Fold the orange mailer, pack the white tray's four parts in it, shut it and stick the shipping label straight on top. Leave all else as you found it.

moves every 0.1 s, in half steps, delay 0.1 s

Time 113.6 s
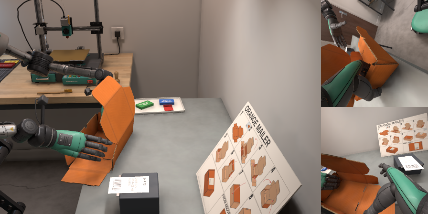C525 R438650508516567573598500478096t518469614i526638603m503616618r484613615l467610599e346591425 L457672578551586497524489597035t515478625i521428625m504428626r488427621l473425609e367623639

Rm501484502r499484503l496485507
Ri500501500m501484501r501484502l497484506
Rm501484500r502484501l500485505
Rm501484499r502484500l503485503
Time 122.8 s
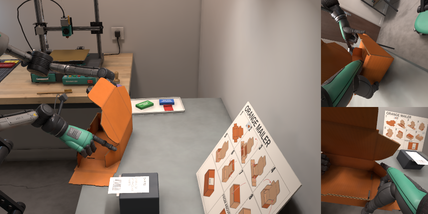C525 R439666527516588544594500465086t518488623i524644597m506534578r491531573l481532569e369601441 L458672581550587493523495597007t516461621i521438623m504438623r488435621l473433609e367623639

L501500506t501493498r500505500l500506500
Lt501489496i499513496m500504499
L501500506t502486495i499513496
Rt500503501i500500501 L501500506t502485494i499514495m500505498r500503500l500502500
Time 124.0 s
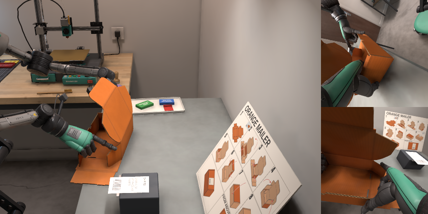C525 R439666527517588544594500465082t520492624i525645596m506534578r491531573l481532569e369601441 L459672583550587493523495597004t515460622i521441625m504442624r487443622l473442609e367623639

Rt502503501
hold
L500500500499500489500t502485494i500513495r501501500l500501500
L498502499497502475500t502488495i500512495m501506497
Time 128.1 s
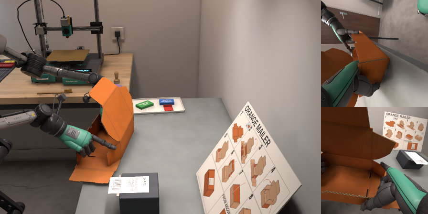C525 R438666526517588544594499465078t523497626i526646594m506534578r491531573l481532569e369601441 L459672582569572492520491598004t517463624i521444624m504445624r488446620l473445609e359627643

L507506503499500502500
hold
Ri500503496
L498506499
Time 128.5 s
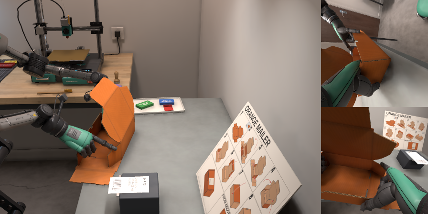C525 R439667527517588544594500465079t523496625i525646594m506534578r491531573l481532569e369601441 L461672582567574493520492598004t516463624i520443625m504444625r488445621l473445609e360626643

hold
L498508499
Rt499501500 L493526499
L484548500
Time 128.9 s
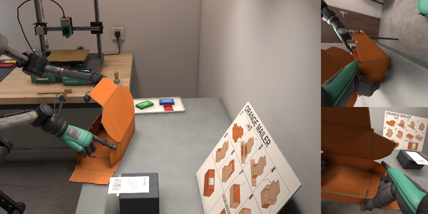C525 R439666527517588544594500465080t523496625i526648591m506534578r491531573l481532569e369601441 L460672582568573492520492598004t516463624i520443624m504444625r488445621l473445609e360627643

L484554500
R503502500i500500499 L486554502
Ri500501499
hold
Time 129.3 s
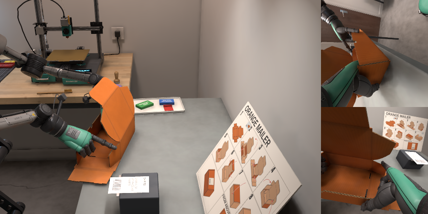C525 R438666526517588544594499465079t522497625i526648592m506534578r491531573l481532569e369601441 L460673582568573493518492598005t513465624i520445624m504445624r488446620l473445609e359627643

hold
hold
R487482472t493497499i498491511m499504511r499503512l501501508 L490542503509506495500
R467460443497498498500i495463530m498536542r497537545l497517534 L492536501518506494500t505473488i500511496m501504498r500501500
R451446446487492484500i496460530m498561544r496565545l493551539 L490534503515506494500t507464481i500516493m501507496r500502499
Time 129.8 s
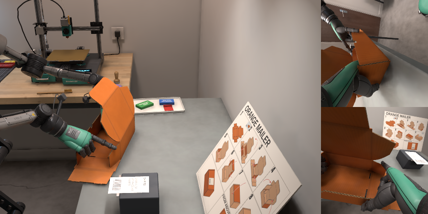C525 R436664523517588544594499465078t518495625i524641600m505536587r491532582l481532575e364598436 L459673582568573496519488597005t513465624i520445624m504445624r488446620l473445609e360627643

R446444475478484470500i498467518l492562523 L490534503507504498500t507463480r500502499
R451448510468478459500i499480505 Lt507462480i501518492m500508496l500501500
R461454530465476454500t500505500i500491501l499515497
R471462546466478450500i500495500l500504498e520518516 L493532502
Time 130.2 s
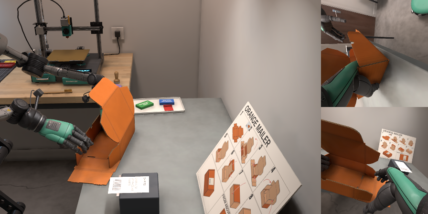C525 R426652518533589531594473478087t515494624i521597626m504594625r487595621l472594607e357596431 L459673582569572498520484597003t512464624i517445624m504446624r488448620l473445609e360626643

R484470552468480447500
R504482559471484443500
R524496563475490442500
R545508572480494438500e561560577
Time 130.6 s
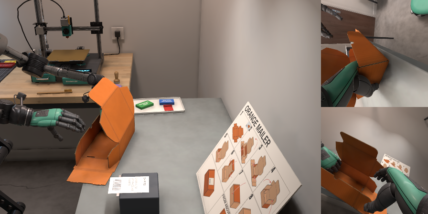C525 R424647526558579520581442497081t515499624i521595626m504595625r487596621l472596606e362601436 L459673582569572498520483597003t512464624i516445624m504446624r488448620l473445609e360626643

R561512574483496441500e561556587
R573498559489498456500e549532573
R580480538494498475500e535506546
R586466517e527484524
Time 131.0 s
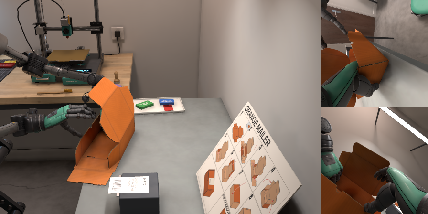C525 R435646539583554514553416508084t514496624i521595626m504595625r487596621l472596606e374611451 L459673582569572498520483597003t512464624i517445624m504447623r488448620l473446609e360626643

R590468506e522480515
R593472495t506508502e518480509 Lt507459479
R593482490502500497500t509509502e517484511 Li503514493m500502499
R594496488t510511502e516490515 Lt505456478
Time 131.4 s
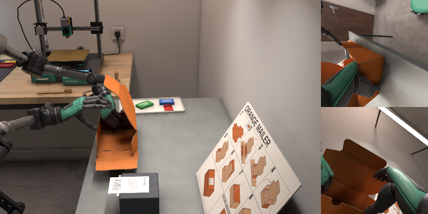C525 R450639541585551514550414509088t509492623i521595626m504595625r487596621l472596606e378607454 L460673583569572503516481597004t516470625i517449623m504452621r488448619l473446609e361626643

R594504488t509512502e515494520 Lt504454477
R591514488t508514502e516500525
R586520489t505516502 Li498509495
R566520488t502518502 Lt495450476i499505497
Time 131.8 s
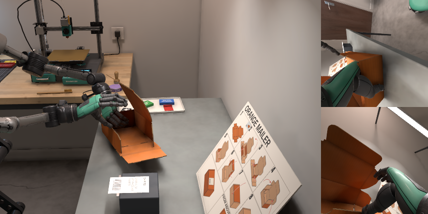C525 R463637540584553515552415509089t518491623i521595626m504595625r487596621l472596606e381604456 L461672584570571507514476596006t527476626i521456620m504453620r488448619l473446609e362625643

R542514492t499521502 Lt492448477
R500506500t497524503
R464500507t495526502
R437504511t495524501e489518494 Li499503499
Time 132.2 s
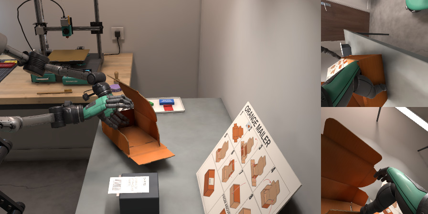C525 R466638539583554515553416510088t521492623i521595626m504595625r487596621l472596606e381604456 L462672584570571508516474595007t532478625i521458619m504453620r488448619l473446609e362625642

R431508509t495515500e491516495
R454506507t497506500 Lt494451477
R483504502t499496500 Li499507496
Rt500487500 Li499511494
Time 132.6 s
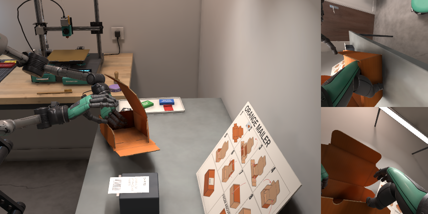C525 R453638541585550514549413508065t515515625i521595626m504595625r487596621l472596606e379607455 L460672582570572501517482597003t524471625i521451622m504453620r488448619l473446609e360626644

Rt500484500
Rt501485499
R498506503500498500500t500503499i500496500m500496500r500494500l500489503 L492534504500502503500i495509496
R485516509501496496500t500510500i500491500m500490500r500489500 L495522503503496510500
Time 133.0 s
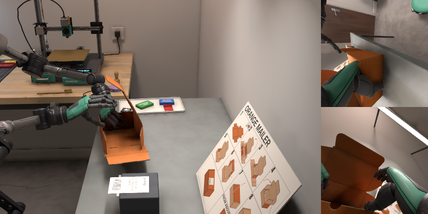C525 R453638541586549514549413508080t515500625i521595626m504595625r487596621l472596606e378607455 L460672581570571499518483597004t525471625i525452622m504453620r488448619l473446609e360626644

R474528513501492493500t500510500i500489500m500488500r500488500 L499512502504494514500
R470532515502490491500t500504500i500496500m500495500r500494500 L501506496505498509500t499458478i499514493
R469530513503490490500t500502500i500496500m500496500r500497500l500499500 L501504496509500505500
R466530514503490490500t500504500 L499504494516502505500t499461479i498518491m500502499
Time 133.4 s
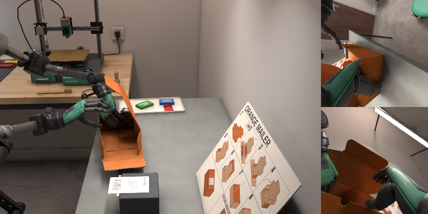C525 R448643544587545519544411510059t515510625i521585626m504584625r487584621l472585609e377611455 L460672582565576505516481597002t523466624i524447624m504452621r488448619l473446609e362625643

R466530514502490491500t500499500i500500499m500499500 L498508496521504506500i494516493
R466530514502490491500t500503500i500498500m500498500e497514510 L498508496521504506500
R471526510502492491500t500499500i500499500m501500500 L498506496521504506500t500462480i498518491
R485514506 L495504493518506507500
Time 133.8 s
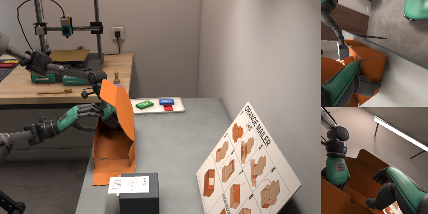C525 R440648547589538526537408511055t515512625i521583625m504582626r487583621l472585609e376614457 L459673581563577513518469593001t520464624i518446624m504451621r488448619l473446609e366623640

L491504495513508506500
Rm499500500 L487504497510510503500
Rm499500500 L481504498506514502500
R500500500 L476502498503516502500
